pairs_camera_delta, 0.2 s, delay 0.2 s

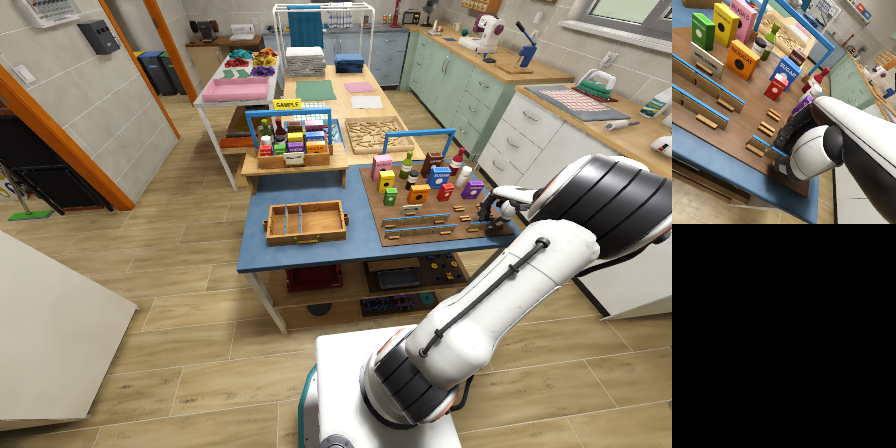R 566 -12 832, -1 64 77, -11 -77 63, 14, tips 21 49 177, 34 84 178, 9 84 178, -14 57 93, -30 56 84. Base. Camera 687, 0 -65 -76

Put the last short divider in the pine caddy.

position x=+0 y=+6 z=+7 rotation rx=+0.1 ry=+0.1 rz=-0.1 grip=-1 thumb thumb_x=+0 thumb_y=+0 thumb_z=+0 ring ring_x=+0 ring_y=+0 ring_z=+0 little little_x=+0 little_y=+0 little_z=+0 | base forward=+0 left=+0 turn_left=+0.0
